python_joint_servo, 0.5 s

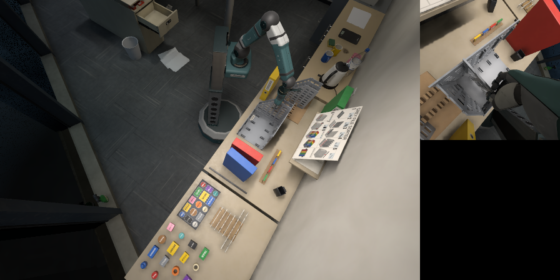R joints 48 19 116 46 68, 367 -286 1092, 25 55 -79, -35 -71 -61, 0, tips 20 61 115, 23 72 99, 4 74 105. Torso joints 761. Base. Camera -101 -1117 2286, -1 37 -93, 100 9 3
arm.servo_j([0.837, 0.334, 2.032, 0.795, 1.180])
arm.gripper.move(0.000)
arm.move_thumb(0.020, 0.061, 0.115)
arm.move_index(0.023, 0.072, 0.099)
arm.move_middle(0.004, 0.074, 0.105)
torso.move(0.761)
base.move(0.000, 0.000, 0.000)

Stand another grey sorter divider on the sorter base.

arm.servo_j([0.837, 0.388, 2.052, 0.717, 1.181])
arm.move_thumb(0.022, 0.069, 0.109)
arm.move_index(0.023, 0.071, 0.099)
